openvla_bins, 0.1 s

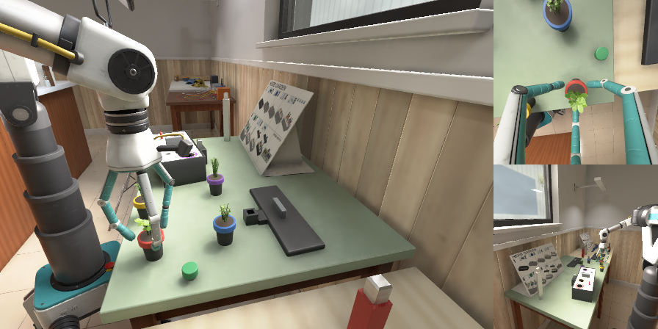R -183 131 455, -1 91 41, -42 37 -83, 54, tips 0 -34 200, 29 17 199, -29 17 199. Base. Camera 362, 1 -91 -41

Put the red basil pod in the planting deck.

128 129 128 128 128 128 75 128 131 128 126 127 128 130 127 128 128 128 128
